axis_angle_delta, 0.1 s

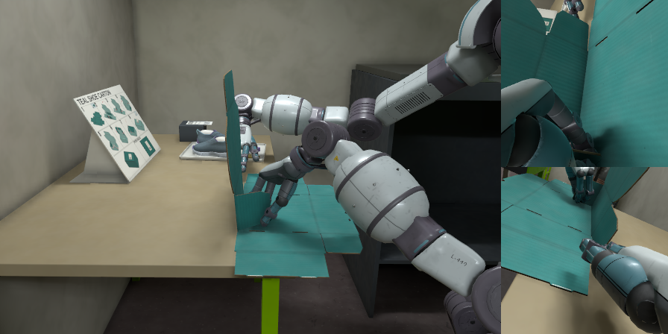R 755 -424 775, -13 14 -98, 15 98 12, 35, tips 72 128 92, 38 177 119, 7 190 126. L 680 29 806, 36 26 -90, -62 78 -2, 0, tips 22 -46 153, 31 -61 152, 7 -66 154. Base. Camera 636 969 1217, 7 -95 -29, -100 -8 1

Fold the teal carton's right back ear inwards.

right position: 4.4 0.8 -0.2; rotation: -0.34 -0.02 0.94 4.6; gripper: 3.5; thumb: 0.1 0.0 0.0; index: 0.0 0.0 0.0
left position: -0.1 -0.1 -1.9; rotation: 0.56 0.69 -0.45 1.1; thumb: 0.4 -3.6 -1.6; index: -0.3 1.8 -0.9; middle: 0.0 1.2 -0.7
base: 0.0 0.0 0.0
